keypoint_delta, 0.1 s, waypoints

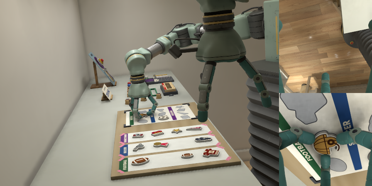R -37 418 1401, 0 100 0, 64 0 -77, 39, tips 0 -27 132, 24 14 132, -24 14 132. L 150 194 679, 0 100 0, -33 0 95, 142, tips 0 82 147, 71 -41 147, -71 -41 147. Base. Camera 1251, -3 22 98, 99 11 0

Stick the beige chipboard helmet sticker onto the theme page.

R500501501509500486491499509t500505498i493495496m507497497 L500500500500500500500500500 B500500500
